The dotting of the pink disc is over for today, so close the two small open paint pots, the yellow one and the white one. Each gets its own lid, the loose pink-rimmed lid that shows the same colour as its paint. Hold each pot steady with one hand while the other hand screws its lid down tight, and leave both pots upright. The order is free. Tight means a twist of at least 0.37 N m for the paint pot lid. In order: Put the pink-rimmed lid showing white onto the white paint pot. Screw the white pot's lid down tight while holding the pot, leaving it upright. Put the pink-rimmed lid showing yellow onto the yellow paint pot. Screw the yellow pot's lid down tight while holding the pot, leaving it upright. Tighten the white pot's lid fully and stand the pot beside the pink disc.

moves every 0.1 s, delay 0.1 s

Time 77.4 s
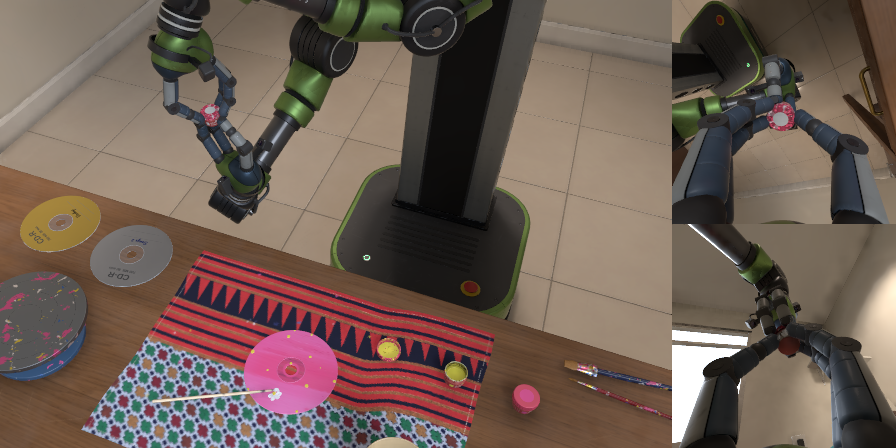C547 R452647451479402498424515564011t500487642i512511645m488520648e494647512 L449640449518598508418520446023t500519644i512481646m488477646e534609470

Rt500517492i500486494m500475490 Lt500480492i500518493m500515495
Rt500506497i500496497m500486494 Lt500484495i500514495m500511497
Rt500491502i500511501m500501498 Lt500487496i500512496m500509497
Rt500483503i500518501m500508498 Lt500489497i500511497m500507498
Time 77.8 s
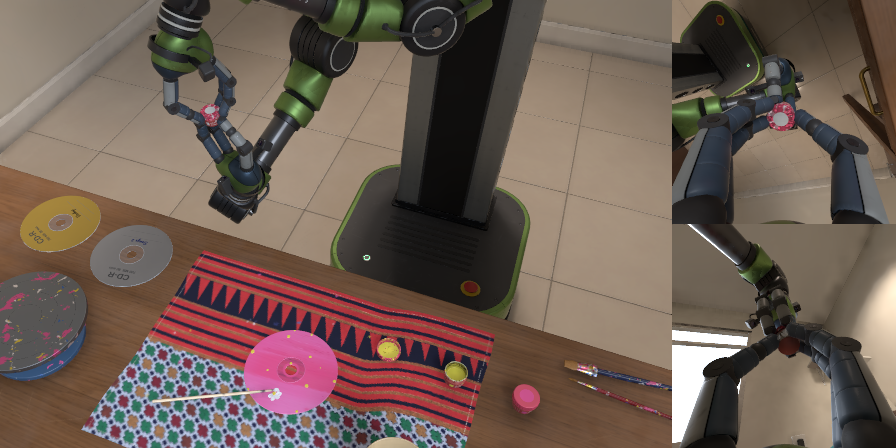C547 R452647451479402498424515564012t500487642i512511645m488521648e494647512 L449640449518598508418520446023t500519645i512481646m488477646e534609470

Rt500481504i500519502m500508499 Lt500490497i500510497m500506498
Rt500482503i500516502m500508500 Lt500491497i500508497
Rt500494501i500507501m500503500 Lm500506498
Rt500500499i500501500 L501499500t500492498i500507498
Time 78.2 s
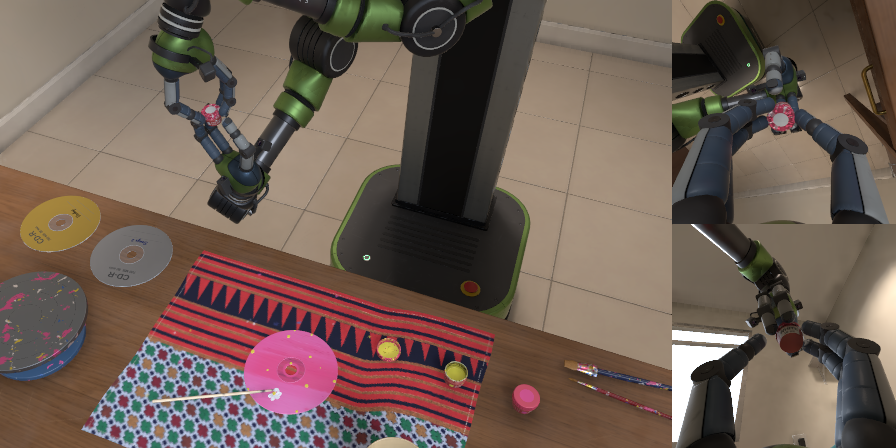C547 R451646450479402497424514563045t500468646i512531647m488529647e494647512 L449641450518598508418520446023t500519645i512482646m488476646e534609471

Rt500503500i500497500
Rt500502500 Lt500493498m500505499
R501499501500501500500i500498500 Li500507498
R501499501501503501500 Li500506498
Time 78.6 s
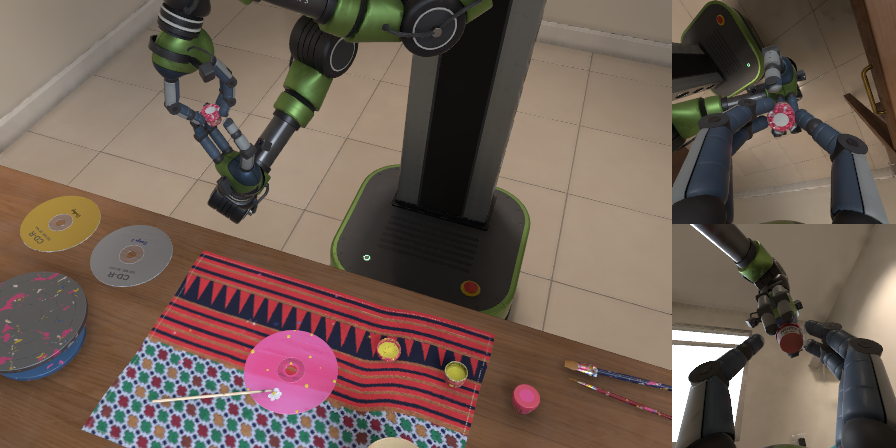C547 R451646450479402497424514563043t500470646i512530647m488529647e494647512 L449641450518598508418520446024t500520646i512482646m488476646e534609471

R500499501501506501500
R500499500502508501500
R500499500502508501500
R500499500501506501500
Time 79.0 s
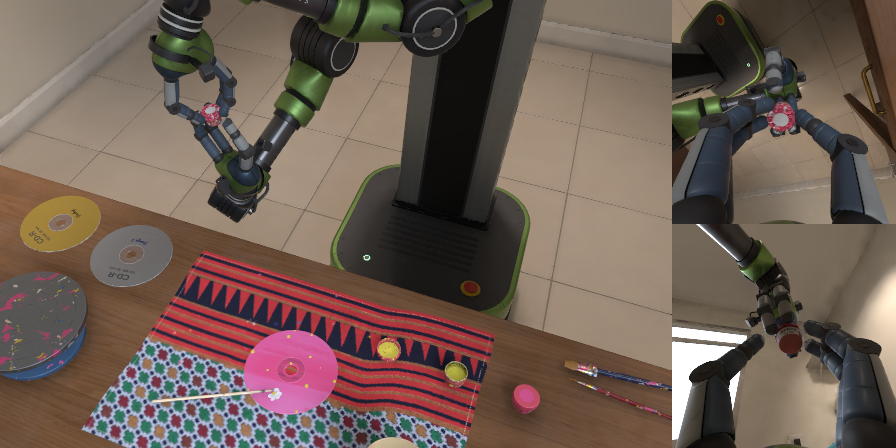C547 R451646450480402497428513568043t500470646i512529647m488529647e495648513 L449641450518598508418520446024t500520646i512482646m488476646e534609471

hold
R501499500500502500500
R501499500
hold
